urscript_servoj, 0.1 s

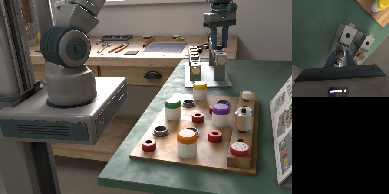R joints -58 38 -27 86 19 61 84, 498 366 137, 0 0 -100, -84 -54 0, 33. Torso joints 550. Base. Camera 484 -824 397, -21 91 -36, 98 21 -6
servoj([-1.0124, 0.6625, -0.4789, 1.4965, 0.3291, 1.0610, 1.4653])
rq_move(179)
set_torso([0.550])
set_base([0.000, 0.000, 0.0000])

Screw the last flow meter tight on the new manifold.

servoj([-0.9320, 0.6421, -0.3544, 1.4954, 0.2426, 1.0462, 1.0302])
set_base([0.000, 0.000, 0.0002])
